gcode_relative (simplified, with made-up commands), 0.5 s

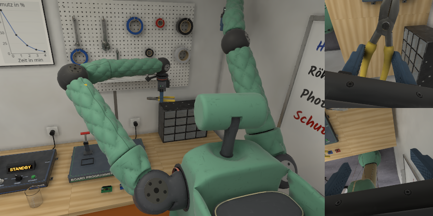R 791 -403 909, 0 0 -100, 0 -100 0, 110. L 724 42 514, 11 -3 -99, 96 -27 11, 50. Camera -420 366 1005, 87 -25 -43, -27 -96 3

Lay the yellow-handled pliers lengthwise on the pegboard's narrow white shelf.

T1 G91 G1 X0.4 Y0.3 Z-0.1
T2 G91 G1 X106.3 Y37.2 Z44.5 A-0.5 B-2.2 C7.1 S40.3
